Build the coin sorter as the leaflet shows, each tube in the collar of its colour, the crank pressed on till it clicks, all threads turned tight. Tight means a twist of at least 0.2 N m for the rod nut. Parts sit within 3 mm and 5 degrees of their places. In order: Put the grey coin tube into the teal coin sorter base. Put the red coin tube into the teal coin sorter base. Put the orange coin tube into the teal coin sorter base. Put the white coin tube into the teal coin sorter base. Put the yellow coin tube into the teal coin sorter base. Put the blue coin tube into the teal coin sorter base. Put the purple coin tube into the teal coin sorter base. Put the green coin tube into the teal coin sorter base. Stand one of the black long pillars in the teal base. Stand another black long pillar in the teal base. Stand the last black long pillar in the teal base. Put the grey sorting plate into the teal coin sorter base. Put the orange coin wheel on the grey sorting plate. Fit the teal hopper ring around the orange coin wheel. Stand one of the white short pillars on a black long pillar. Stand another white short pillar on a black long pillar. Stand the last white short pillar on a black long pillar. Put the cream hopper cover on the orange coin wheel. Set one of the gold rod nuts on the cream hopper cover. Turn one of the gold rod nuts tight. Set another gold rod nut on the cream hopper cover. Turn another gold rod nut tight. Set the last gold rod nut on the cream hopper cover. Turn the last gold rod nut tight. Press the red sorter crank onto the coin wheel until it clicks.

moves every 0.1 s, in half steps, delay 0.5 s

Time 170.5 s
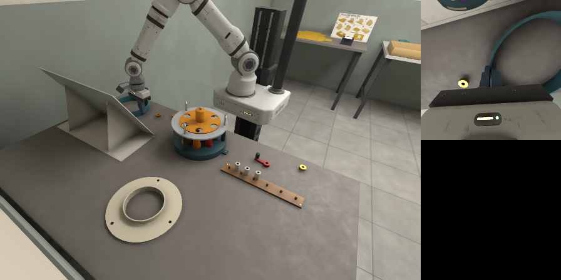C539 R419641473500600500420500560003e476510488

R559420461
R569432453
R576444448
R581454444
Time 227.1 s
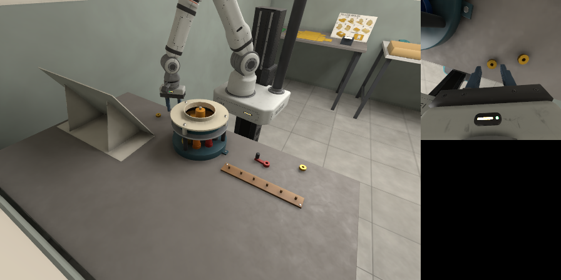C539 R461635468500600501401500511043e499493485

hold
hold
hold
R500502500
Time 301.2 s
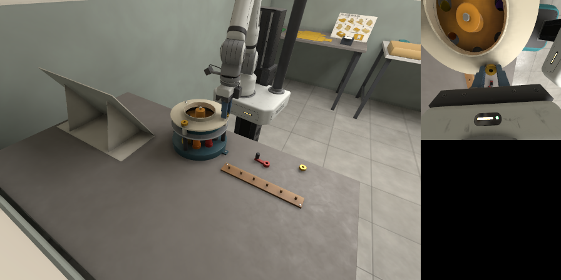C539 R520605416499600499547501588025e539482483

hold
hold
hold
hold
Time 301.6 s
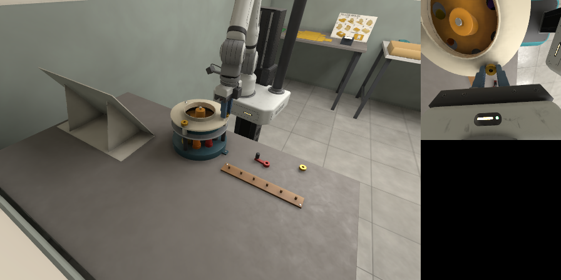C539 R520605417499600499557501582024e539482482

R500500500500502500500
R500500500500510500500
R500500500500522500500
R500500500500528500500
R500500500500526500500
hold
R500500500500508500500
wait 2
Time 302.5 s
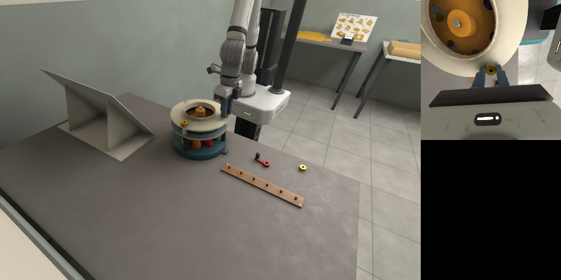C539 R520605416499600500561501579024e539482482

R500500500500504500510
R500500500500504500507
hold
hold
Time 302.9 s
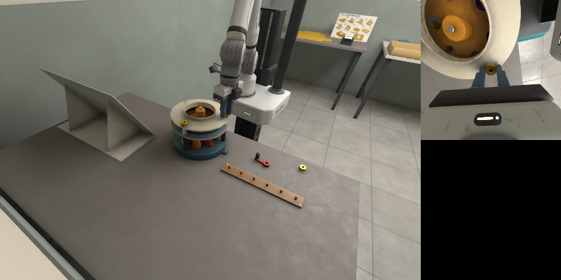C539 R520605416499600500569501572025e539482482

R500492500
R503478499500498500500
R516470493500486500500
R540470485500468500500
R562482475500450500512
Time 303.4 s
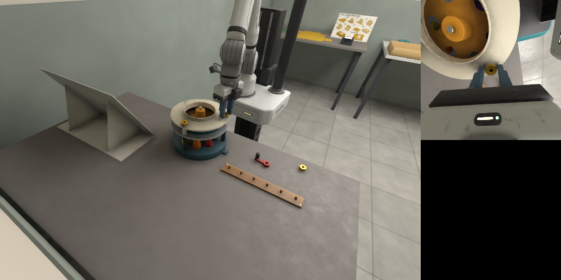C539 R520605416499600500570500571032e539482482

R580502469500436500500
R587524464501428498500
R590538464501426498500
R590548464499426497500
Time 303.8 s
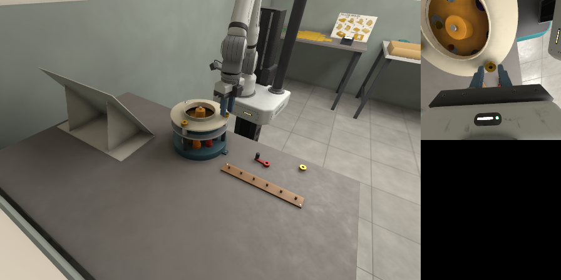C539 R521601416499600500568501574032e540481485

R587554464499428497500
R586558466501430498500
R585560465501430498500
R585558465499430497500
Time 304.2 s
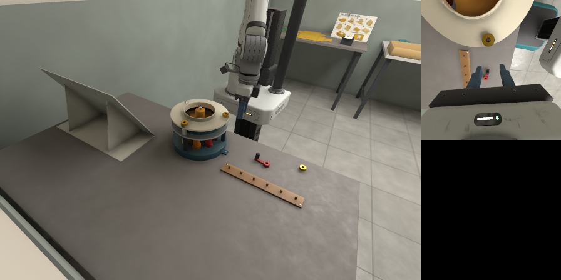C539 R535600411499600500537501593040e544482481

R586558466499430497500
R587556464500430500500
R588554463500428500500
R585550465499430497500
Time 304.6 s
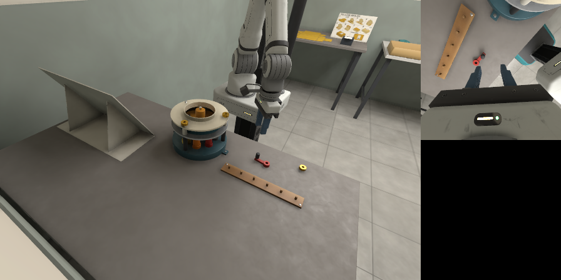C539 R555612403500600500479500598044e549486468

R581544467499434497500
R572536471499442497500
R561528476500450500500
R541522483500466500500
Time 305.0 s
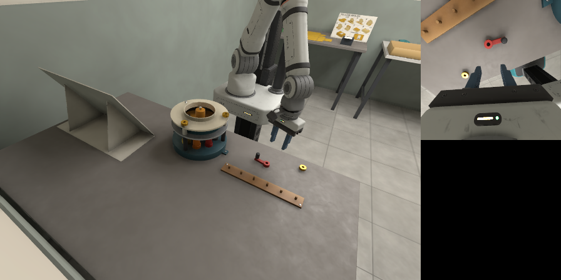C539 R574624396499600500434499575044e559494454

R521520492498484499500
R505516499
R500506500
R500500500500500500500
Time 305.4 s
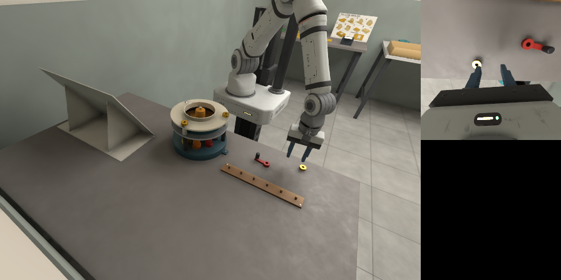C539 R591633389500600500407500536044e569503445

hold
hold
hold
hold
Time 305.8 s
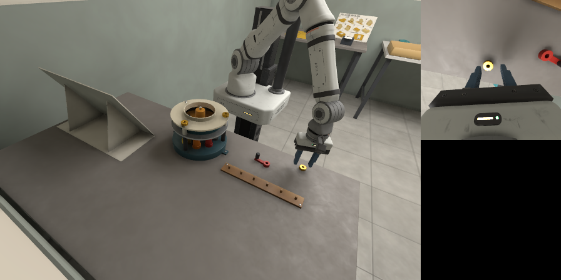C539 R596638387500600500402500521044e573507442

hold
R500502500
R504504498
R507506497
R508508498
R505508499501500498500
R503510499
R500510500
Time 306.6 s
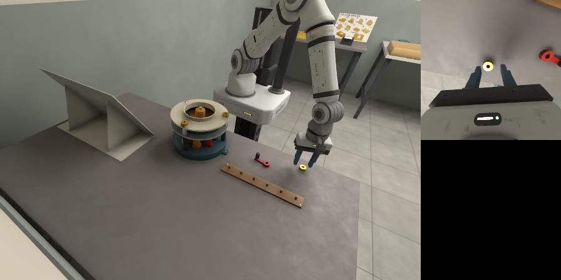C539 R596638387500600500402500521044e573507441

R502510501
R502510501500500500491
R500510500
R500508500
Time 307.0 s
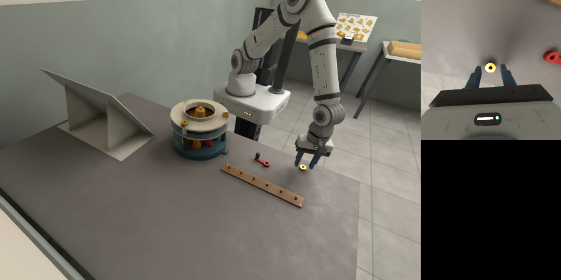C539 R598640386500600500402500521044e574508440

hold
R500500500
R500498500500500500465
hold
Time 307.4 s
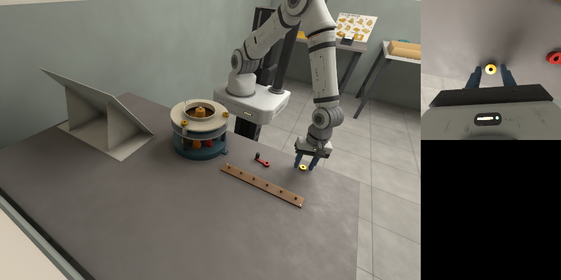C539 R598642386500600500402500521041e574509439

R500500500
hold
hold
hold
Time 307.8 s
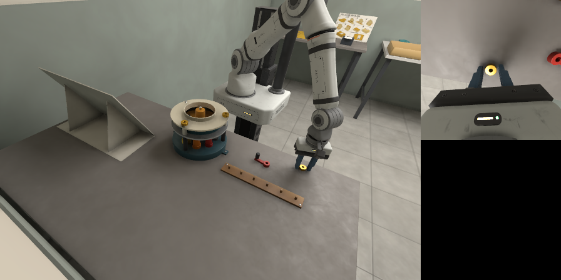C539 R598643386500600500402500521030e574510439

R500484500
R499466502
R493442503500498500500
R487424506500494500500
R467416515500482500500
R444416527500470500500
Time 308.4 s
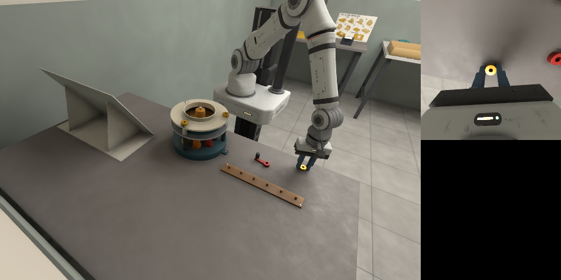C539 R598643386500600500402500521025e574510439

R424426536500462500500
R415438539502456501500
R408452543502452501500
R405460545502448501500
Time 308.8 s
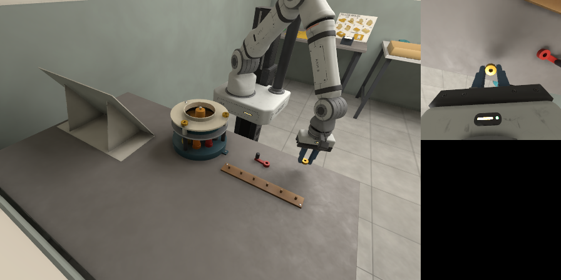C539 R597632387501600500402501519025e571504445

R401464547502448501500
R401464547502448501500
R402464546499448502500
R402464546499448502500
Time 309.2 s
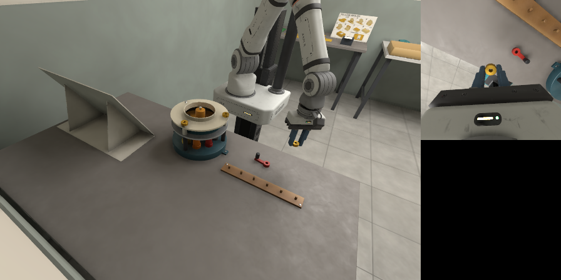C539 R585617392501600500400501497025e561493457

R404464547502448501500
R402464546502448501500
R403462544502448501500
R402462546501448503500
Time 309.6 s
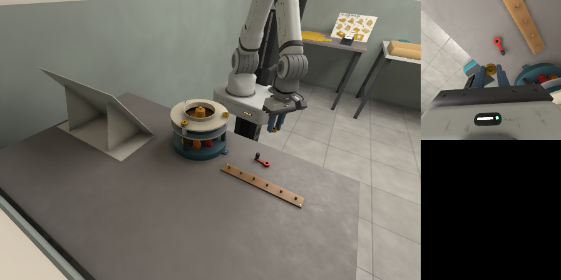C539 R562608403501600501410501457025e551486470

R403462544499448502500
R402464546500448500500
R402464546502448501500
R402464546501448503500
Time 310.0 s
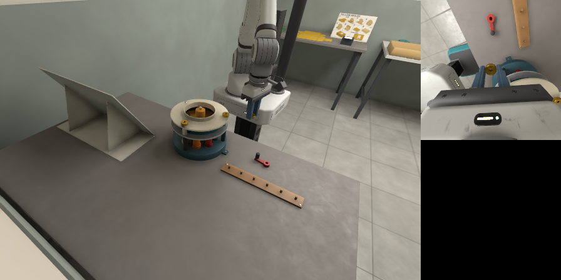C539 R542600412501600500432501426025e545482484

R400468545501448503500
R399474546502446501500
R397488545502446501500
R400506545500448500500
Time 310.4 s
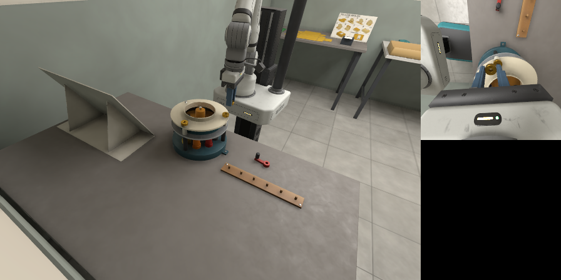C539 R521592421501600499464500407025e543480495

R411530539500452500500
R425550531500460500500
R451560519501474503500
R475560510501488503500
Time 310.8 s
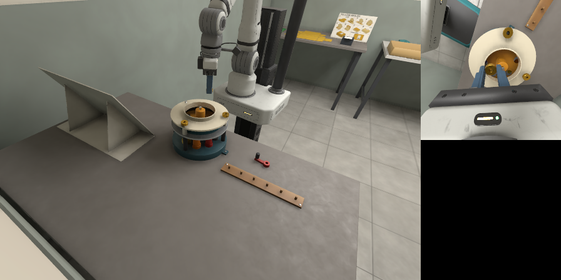C539 R503586430500600500497500400025e542479500

R491548504
R497532501
R500516500
hold
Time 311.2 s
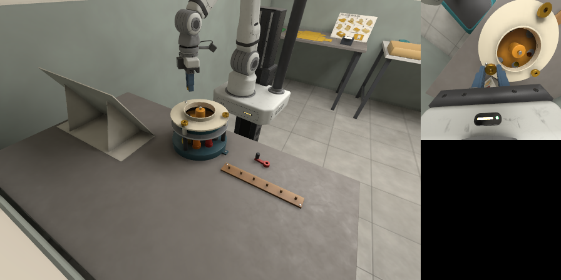C539 R484589439501600499532499405025e536480495

hold
hold
R500500500
R497504501
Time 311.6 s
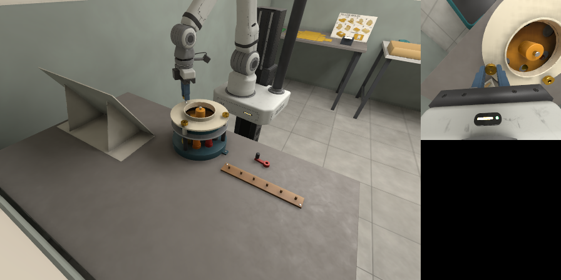C539 R479600441500600500540500408025e530482490

R497506501
R497506501
R500506500500520500500
R502504501500558500500
R502502501500586500500
R502502501498596499500
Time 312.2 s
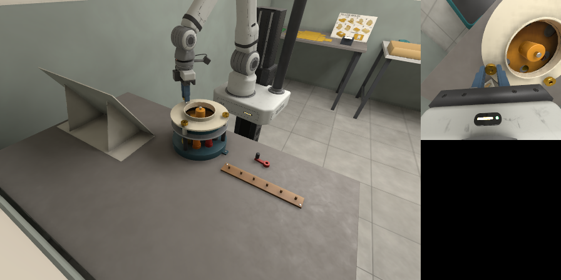C539 R479602441500600500540500408025e529482490

R502504501500598500500
R503502499500598500500
R503504499500598500500
R503502499500598500500
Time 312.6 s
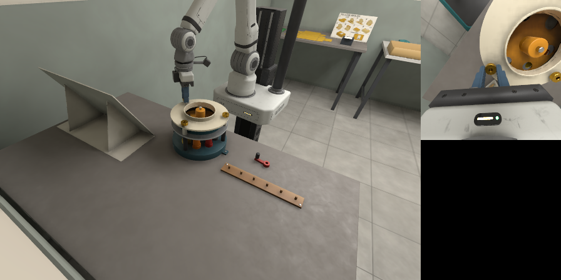C539 R478603441500600500523500403024e529482489

R503502499500598500500
R503502499500598500500
R503502499500598500500
R504502498500598500500
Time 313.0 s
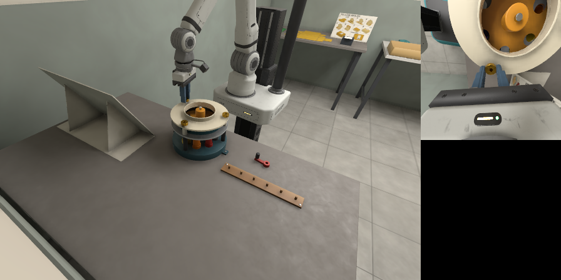C539 R478604441500600500455500411024e529482489

R504502498500598500500
R504502498500598500500
R504502498500598500500
R502502497500600500500
